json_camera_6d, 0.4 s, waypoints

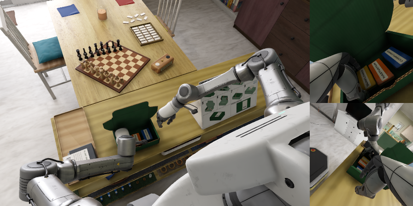R 54 114 1069, -6 57 82, -90 32 -29, 15, tips 15 29 134, 17 73 135, 7 47 80, -11 44 71. L -158 209 1077, -6 57 82, 37 77 -52, 45, tips 12 -9 134, 16 -91 135, 7 -49 67, -11 -46 60. Base. Camera 1779, 6 -57 -82
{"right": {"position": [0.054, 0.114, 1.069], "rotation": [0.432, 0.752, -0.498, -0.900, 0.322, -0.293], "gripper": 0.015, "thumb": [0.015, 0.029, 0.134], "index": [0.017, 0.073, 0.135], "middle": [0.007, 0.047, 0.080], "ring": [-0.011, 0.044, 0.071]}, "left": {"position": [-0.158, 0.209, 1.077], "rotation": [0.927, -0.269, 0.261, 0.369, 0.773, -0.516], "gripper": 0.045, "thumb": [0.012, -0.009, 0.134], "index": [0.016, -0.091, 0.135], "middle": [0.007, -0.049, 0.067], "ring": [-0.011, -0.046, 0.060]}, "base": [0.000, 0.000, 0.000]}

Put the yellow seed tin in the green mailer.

{"right": {"position": [0.054, 0.114, 1.069], "rotation": [0.431, 0.752, -0.498, -0.900, 0.322, -0.293], "gripper": 0.015, "thumb": [0.015, 0.029, 0.134], "index": [0.017, 0.073, 0.135], "middle": [0.007, 0.047, 0.079], "ring": [-0.011, 0.044, 0.071]}, "left": {"position": [-0.158, 0.209, 1.077], "rotation": [0.927, -0.269, 0.261, 0.369, 0.773, -0.516], "gripper": 0.048, "thumb": [0.012, -0.007, 0.134], "index": [0.017, -0.092, 0.135], "middle": [0.007, -0.048, 0.068], "ring": [-0.011, -0.046, 0.060]}, "base": [0.000, 0.000, 0.000]}
